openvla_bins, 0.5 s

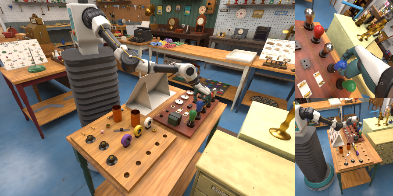R 317 26 900, -2 87 49, 99 9 -13, 29, tips 16 23 124, 24 66 125, 6 69 125, -10 43 56, -22 42 51. Base. Camera 597, 1 -86 -51

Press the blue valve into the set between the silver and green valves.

128 135 132 128 129 129 39 128 128 128 128 128 128 128 128 128 128 128 128 128 128 128 128 128 128
